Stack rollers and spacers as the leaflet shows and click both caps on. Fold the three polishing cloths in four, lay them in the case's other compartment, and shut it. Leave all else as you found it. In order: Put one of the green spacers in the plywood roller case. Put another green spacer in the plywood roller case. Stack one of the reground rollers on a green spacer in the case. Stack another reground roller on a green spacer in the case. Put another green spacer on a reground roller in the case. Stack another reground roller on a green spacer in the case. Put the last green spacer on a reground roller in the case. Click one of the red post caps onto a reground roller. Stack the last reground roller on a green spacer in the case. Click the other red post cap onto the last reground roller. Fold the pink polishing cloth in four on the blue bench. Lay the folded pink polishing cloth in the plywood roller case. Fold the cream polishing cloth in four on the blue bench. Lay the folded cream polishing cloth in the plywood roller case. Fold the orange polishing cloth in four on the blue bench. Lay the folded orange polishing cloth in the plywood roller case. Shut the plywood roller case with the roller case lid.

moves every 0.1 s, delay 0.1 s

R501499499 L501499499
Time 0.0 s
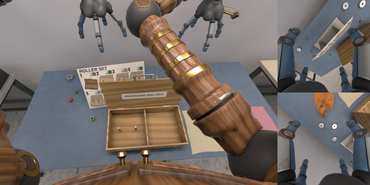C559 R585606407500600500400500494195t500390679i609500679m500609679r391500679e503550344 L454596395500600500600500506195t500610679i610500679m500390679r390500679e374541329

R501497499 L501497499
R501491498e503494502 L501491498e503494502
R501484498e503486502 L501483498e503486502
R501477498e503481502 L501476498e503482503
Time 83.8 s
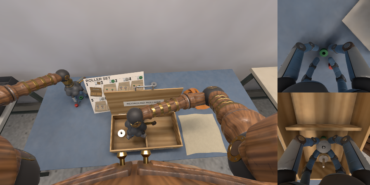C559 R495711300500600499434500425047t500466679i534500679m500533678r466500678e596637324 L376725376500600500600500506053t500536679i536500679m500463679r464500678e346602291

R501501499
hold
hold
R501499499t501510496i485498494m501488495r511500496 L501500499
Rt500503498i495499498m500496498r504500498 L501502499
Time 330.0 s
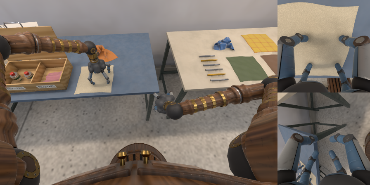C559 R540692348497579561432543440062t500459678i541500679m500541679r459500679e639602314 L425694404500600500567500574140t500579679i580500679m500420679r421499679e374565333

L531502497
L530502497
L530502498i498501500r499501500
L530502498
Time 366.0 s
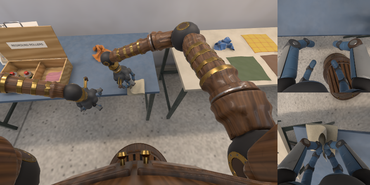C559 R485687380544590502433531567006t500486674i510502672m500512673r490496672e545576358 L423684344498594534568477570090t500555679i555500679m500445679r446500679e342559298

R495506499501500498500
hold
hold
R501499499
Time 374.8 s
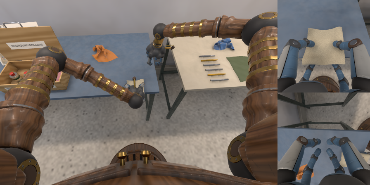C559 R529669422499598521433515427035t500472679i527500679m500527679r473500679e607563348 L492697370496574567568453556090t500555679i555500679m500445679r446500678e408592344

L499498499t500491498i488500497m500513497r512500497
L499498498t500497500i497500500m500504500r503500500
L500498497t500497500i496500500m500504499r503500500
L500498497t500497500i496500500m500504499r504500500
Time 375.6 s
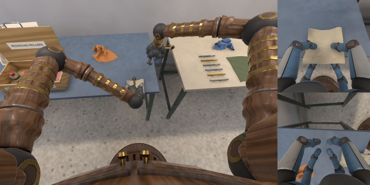C559 R529669422499598521433515427035t500472679i527500679m500527679r473500679e607563348 L492696369497574567568453556070t500546678i545500678m500456678r456500678e408591344

L500498497t500496500i496500500m500504500
L500498497t500496500i494500500m500505500r505500500
L499498497t500496500m500504500
L499498497t500496500i495500500m500504500r504500500
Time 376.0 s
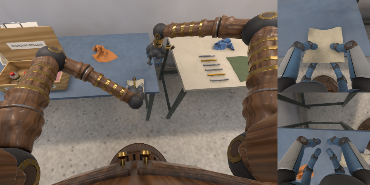C559 R529669422499598521433515427035t500472679i527500679m500527679r473500679e607563348 L492695368497574567568453556062t500542679i540500679m500460679r459500679e408591344

L500498498t500496500i495500500m500505500r505500500
L500498498t500496500i495500500
L500498497t500496500i495500500m500505500r504500500
Lt500496500i495500500m500505500r505500500
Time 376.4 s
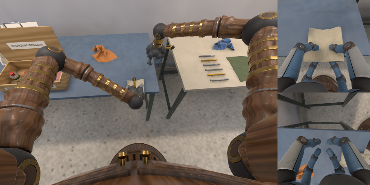C559 R529669422499598521433515427035t500472679i527500679m500527679r473500679e607563348 L492695368497574567568453556052t500536679i535500679m500465679r464500679e408591344

L499498498t500496500i495500500m500505500
L499498497t500496500i495500500m500505500r505500500
L500498497t500496500i494500500m500505500r505500500
L500498498t500496500i495500500m500505500r505500500
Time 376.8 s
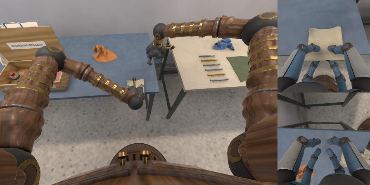C559 R529669422499598521433515427035t500472679i527500679m500527679r473500679e607563348 L492694367497574567568453556041t500531679i529500679m500471679r469500679e407591344

L499498498t500496500i494500500m500505500r505500500
L499498498t500496500m500505500r505500500
L500498498t500494500i494500499m500505500r505500500
L500498498m500505500r505500500
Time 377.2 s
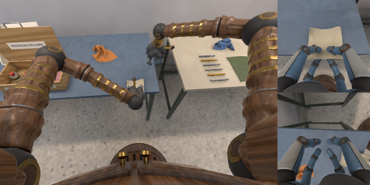C559 R529669422499598521433515427035t500472679i527500679m500527679r473500679e607563348 L492694366497574567568453556030t500526679i523500679m500476679r474500679e407591344

L499498498t500496500i494500500m500506500r505500500
L499498498t500496500m500505500r505500500
L500498498t500496500r506500499
Lt500496500
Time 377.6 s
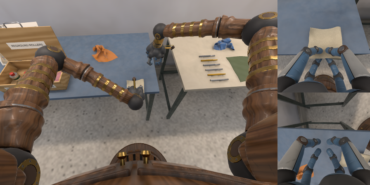C559 R529669422499598521433515427035t500472679i527500679m500527679r473500679e607563348 L492693366497574567568453556019t500521679i517500679m500482679r480500679e407591344

Lt500496498i492500496m500508496r507500496
Lt500489494i481500490m500519490r516500491
Lt500483490i473500483m500527483r525500485
Lt500483490i473498482m501527482r524500484
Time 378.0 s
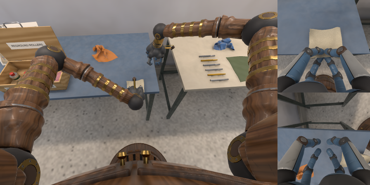C559 R529669422499598521433515427035t500472679i527500679m500527679r473500679e607563348 L492693366497574567568453556008t500516677i512502677m498488677r487500676e407591344

Li475497483
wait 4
L498494499
L497487500
L497481501
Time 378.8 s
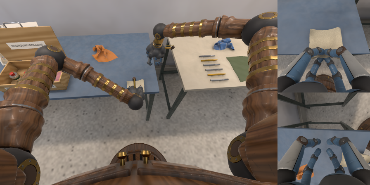C559 R529669422499598521433515427035t500472679i527500679m500527679r473500679e607563348 L492692366497574567568453556006t500514677i510504676m498489677r488499676e407590344

L496475502
L495469503
L494465503501501501500e490472502
L490465504e487471500
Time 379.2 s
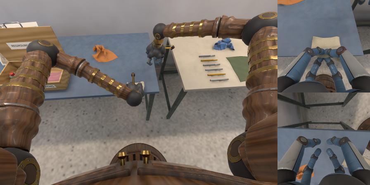C559 R529669422499598521433515427035t500472679i527500679m500527679r473500679e607563348 L491681367497574567568452556006t500514677i510504676m498489677r488499676e403583345

L487466505e482473497
L483470505e479473495
L479473505499499500500
L474477506
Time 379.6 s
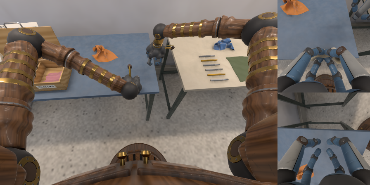C559 R529669422499598521433514427035t500472679i527500679m500527679r473500679e607563348 L485667369497574567569453555006t500514677i510504676m498489677r488499676e396571344

L470480506
L467481507500500500500
L467482507e466474480
L466483507499500500500e468473478
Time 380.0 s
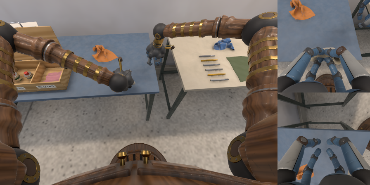C559 R529669422499598521433515427035t500472679i527500679m500527679r473500679e607563348 L473657373496575566568453556006t500514677i510504676m498489677r488499676e382560337

L466482507e469474476
L466482507e469475474
L466483507e472475473
L467482507e473475472
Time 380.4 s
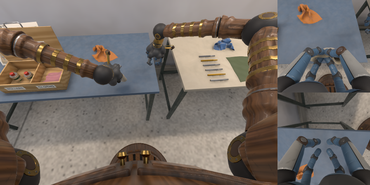C559 R529669422499598521433515427035t500472679i527500679m500527679r473500679e607563348 L458650376496575566568454557006t500514677i510504676m498489677r488499676e369548327

L467483507499500500500e475475471
L466484507e477476470
L466485508
L465487508e474496467
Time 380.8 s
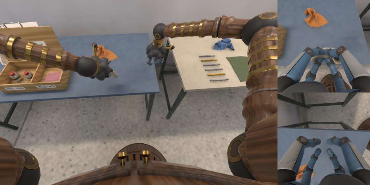C559 R529669423499598521433515427035t500472679i527500679m500527679r473500679e607563348 L443643380497576565568454557006t500514677i510504676m498489677r488499676e358537314

L465489508499500500500e474502467
L464491509e481495471
L464493510e485492474
L464495509499500500500e483503473
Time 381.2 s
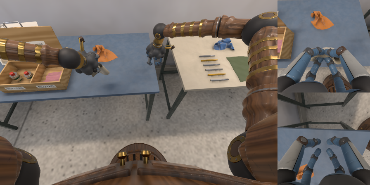C559 R529669423499598521433515427035t500472679i527500679m500527679r473500679e607563348 L427638384497577564568455558006t500514677i510504676m498489677r488499676e348533299

L464496509e483508474
L464497510
L464497510500500500500
L464497509
